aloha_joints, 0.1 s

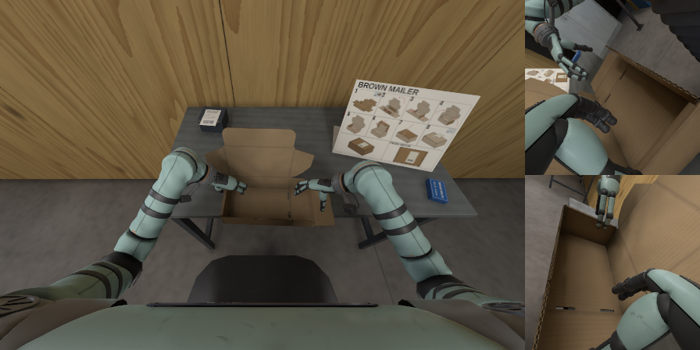R joints 9 32 -13 120 88 -97 15, 351 -155 891, -17 15 -97, 61 79 2, 81, tips 13 -10 103, 18 88 105, 3 89 105. L joints 18 22 -18 114 89 -107 -22, 384 106 894, 19 -1 -98, 3 100 0, 59, tips 13 -4 104, 18 -76 105, 3 -75 106. Torso joints 308. Base. Head 0 53. Camera 98 0 1425, 55 0 -83, 0 -100 0
[0.309, 0.382, -0.311, 1.998, 1.547, -1.875, -0.383, 0.73, 0.013, -0.004, 0.104, 0.018, -0.076, 0.105, 0.003, -0.075, 0.106, 0.153, 0.554, -0.234, 2.097, 1.538, -1.686, 0.259, 1.00, 0.013, -0.010, 0.103, 0.018, 0.088, 0.105, 0.003, 0.089, 0.105, 0.308, 0.000, 0.000, 0.000, 0.001, 0.920]

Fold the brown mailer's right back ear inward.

[0.375, 0.324, -0.385, 1.913, 1.556, -1.911, -0.273, 0.74, 0.013, -0.003, 0.104, 0.018, -0.076, 0.105, 0.003, -0.076, 0.106, 0.097, 0.569, -0.171, 2.112, 1.523, -1.647, 0.342, 1.00, 0.013, -0.011, 0.104, 0.018, 0.089, 0.104, 0.003, 0.090, 0.105, 0.308, 0.000, 0.000, 0.000, 0.001, 0.920]
